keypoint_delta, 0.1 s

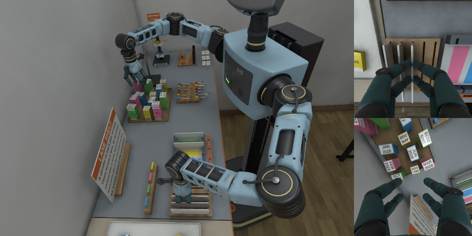R -274 600 889, 0 100 0, 87 0 -49, 41, tips 19 -29 131, 19 29 131, -19 29 131, -19 -29 131. L -64 797 374, 0 100 0, 7 0 100, 0, tips 19 5 130, 19 -8 130, -19 -8 131, -19 5 130. Base. Camera 1656, -8 70 71, 99 12 0

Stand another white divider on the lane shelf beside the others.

R500500500497500502504500498t500500500i500501501m500501501r500499501 L500474508501499499501499499t500478486i500534475m500535473r500467475 B500500500
